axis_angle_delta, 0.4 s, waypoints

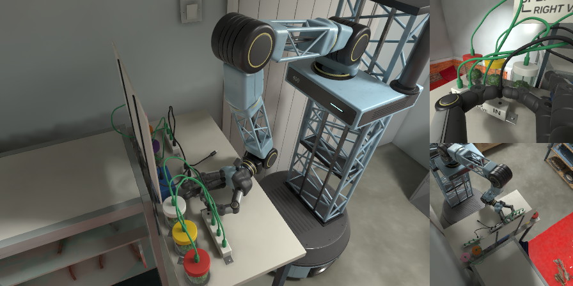R 659 174 918, 94 33 -11, 33 -94 0, 5, tips 0 -17 158, 30 94 176, 0 12 160, -30 94 176. Camera 910 665 1678, -36 -65 -67, -88 47 1

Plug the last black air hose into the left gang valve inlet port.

position: 0.0 0.0 0.0; gripper: 0.0; thumb: 0.0 1.6 -1.1; index: 0.0 0.1 -0.1; middle: 0.0 -2.6 -1.8
